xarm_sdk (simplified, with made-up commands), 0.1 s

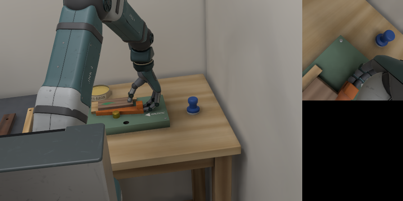R 586 -158 61, 3 59 -81, 3 -81 -59, 43, tips 15 19 125, 21 77 126, 4 78 126. Base. Camera -573 -188 700, 88 -1 -48, -6 -99 -9
arm.set_servo_cartesian([586.4, -158.0, 61.5, -143.8, -2.2, 0.5])
arm.set_gripper_position(382)
arm.move_thumb(15.0, 19.3, 124.5)
arm.move_index(21.4, 76.7, 125.7)
arm.move_middle(4.1, 78.2, 125.5)
base.move(0.0, 0.0, 0.0)

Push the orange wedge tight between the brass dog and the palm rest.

arm.set_servo_cartesian([585.7, -143.1, 59.4, -143.8, -1.9, 0.6])
arm.set_gripper_position(283)
arm.move_thumb(15.2, 18.9, 124.5)
arm.move_index(21.3, 74.0, 125.5)
arm.move_middle(4.1, 73.3, 125.5)
